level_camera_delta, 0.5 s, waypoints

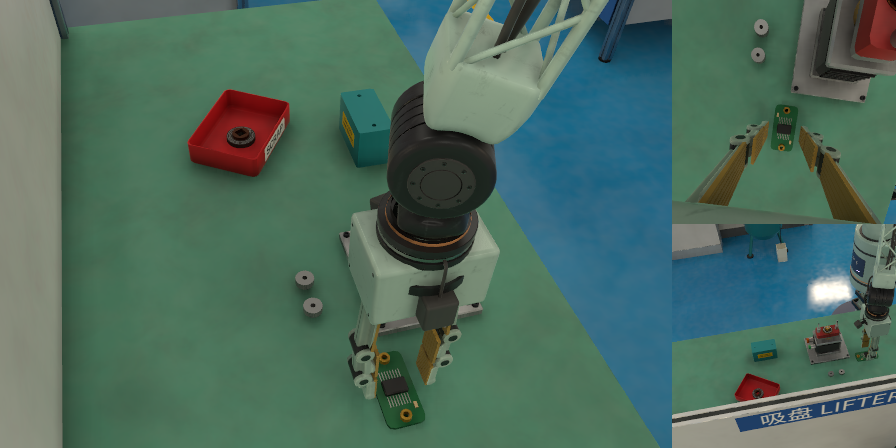R 97 685 412, 0 100 0, 96 0 27, 62. Base. Camera 732, 3 73 68, 100 -3 0

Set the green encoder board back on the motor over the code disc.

R500522501500501499500 B499500500
